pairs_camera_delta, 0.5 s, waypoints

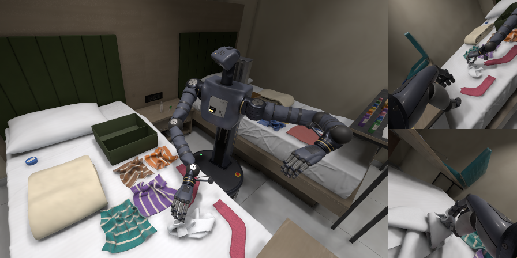R -49 395 815, -22 97 -6, -16 -9 -98, 16, tips 15 33 124, 21 63 126, 5 65 125, -13 64 122, -29 67 110. L 383 165 728, -31 83 46, 89 8 46, 43, tips 15 -18 124, 21 -75 126, 4 -76 125, -13 -76 122, -27 -78 110. Base. Camera 1437, 7 -83 -56

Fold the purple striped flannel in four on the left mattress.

R: position x=+7 y=-74 z=-18 rotation rx=+7.6 ry=+1.7 rz=-1.3 grip=+23 thumb thumb_x=+0 thumb_y=-14 thumb_z=+1 index index_x=+0 index_y=+11 index_z=-1 middle middle_x=-1 middle_y=+10 middle_z=+0 ring ring_x=+1 ring_y=+10 ring_z=+0 little little_x=+1 little_y=+10 little_z=-1 | L: position x=+0 y=+0 z=+0 grip=-1 thumb thumb_x=+0 thumb_y=+0 thumb_z=+0 little little_x=-1 little_y=+1 little_z=+0 | base forward=+0 left=+0 turn_left=+0.0
